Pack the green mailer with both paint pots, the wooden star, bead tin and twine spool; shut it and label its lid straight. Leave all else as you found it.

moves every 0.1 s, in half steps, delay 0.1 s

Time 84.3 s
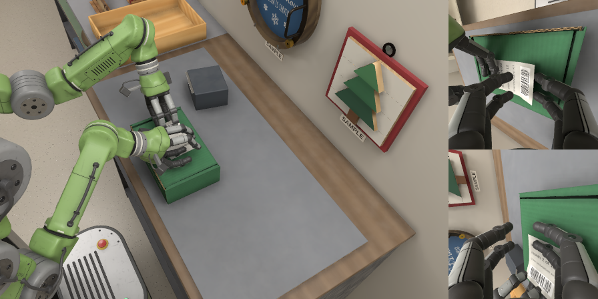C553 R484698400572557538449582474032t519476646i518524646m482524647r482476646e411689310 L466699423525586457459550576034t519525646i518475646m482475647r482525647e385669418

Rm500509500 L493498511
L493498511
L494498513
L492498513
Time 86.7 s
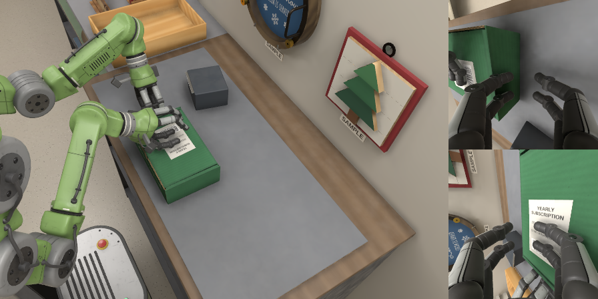C553 R473698419571557540450582471033t519476646i518525646m482524647r482476646e416690323 L454713445525586456458551575034t519525646i518476647m482476647r482525647e382673422

R478480515 Lm500497500
R485452476500500502500i500504501 L500500498i500498500
R485436439500500504500i500499500m500499500 L491486511502500502500
R478438416498500504500i500496499m500494499 L481468528504500502500
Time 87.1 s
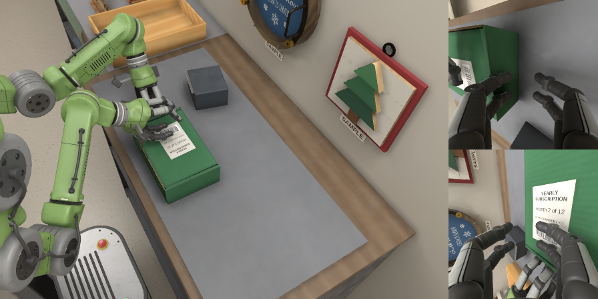C553 R470690416570559540449581471036t519476646i518528647m482531648r482476646e416688323 L454712446525586456457551575035t519525646i518474647m482474647r482525647e382673423

R472446405497500506500m500493499 L476448537506500503500i500501500m500501500
R470454405495500509500 L476434535506500503500
R473462409493500509500 L481428528506500503500
R474470417493502511500i500499500 L488432520504500503500
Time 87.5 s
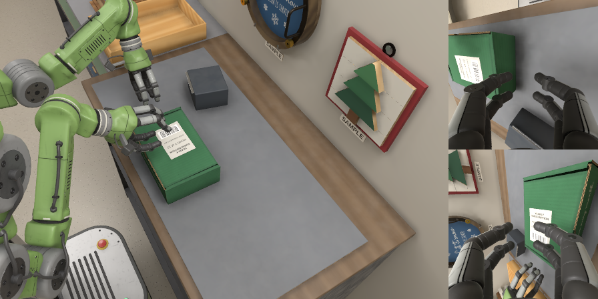C553 R464680396567564539445577468033t519476646i518525647m482525647r482476646e415684309 L449700454523589460456546577035t519525646i518475647m482474647r482525647e383663425

R478478432495502509500 L493444511504500503500
R482484450495500507500 L497458506
R491492473 L498478502
L498492500
